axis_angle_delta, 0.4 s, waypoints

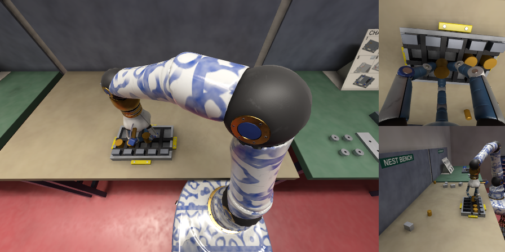R 297 324 941, 1 -1 -100, 42 91 -1, 26, tips 0 -21 146, 18 10 146, -18 11 146. Base. Head 0 55. Camera 12 151 1416, 57 0 -82, 0 -100 0

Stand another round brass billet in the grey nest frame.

position: -1.1 2.4 -1.1; rotation: 0.95 0.28 0.14 0.6; gripper: 1.1; thumb: 0.0 1.2 -0.5; index: -1.4 -0.8 -0.7; middle: 1.5 -1.0 -0.8
base: 0.0 0.0 0.0
head: -0.1 -0.1
